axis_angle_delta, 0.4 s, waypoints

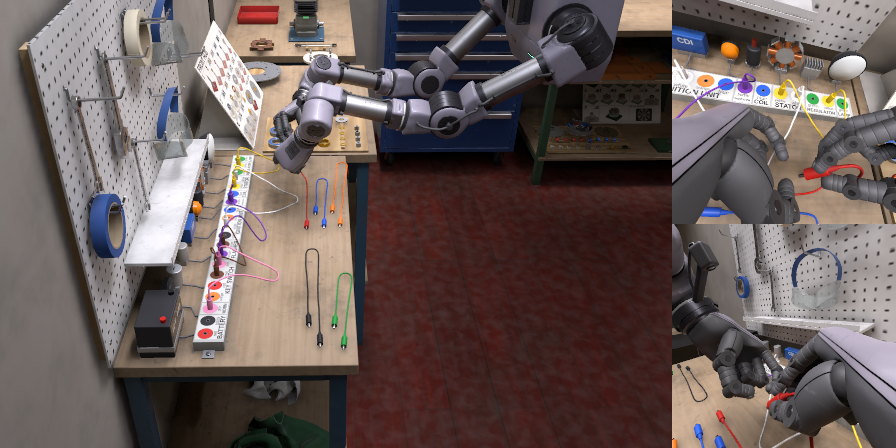R 677 -8 139, -7 75 -66, 89 35 30, 3, tips 15 36 124, 21 55 125, 5 54 125, -12 42 56, -28 39 51. L 678 34 118, -29 -69 -66, -87 -10 49, 10, tips 15 -29 108, 22 -63 110, 5 -44 66, -12 -42 59, -27 -39 53. Base. Camera 811 1647 1000, -12 -82 -56, -99 14 0

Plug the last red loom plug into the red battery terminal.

right position: 0.0 -0.1 0.0; rotation: -0.48 0.66 0.58 0.8; gripper: 0.0; thumb: 0.2 1.7 -0.6; index: -0.1 -1.0 -0.4; middle: 0.0 -0.7 -0.3; ring: 0.0 0.0 0.1; little: 0.0 0.1 -0.1
left position: 0.2 8.1 -3.0; rotation: 0.87 -0.42 -0.25 22.6; gripper: 1.1; thumb: 0.0 0.1 0.0; index: 0.0 -0.1 0.0; middle: 0.0 0.1 0.7; ring: 0.0 0.2 0.7; little: 0.0 0.1 0.6
base: 0.0 0.0 0.0
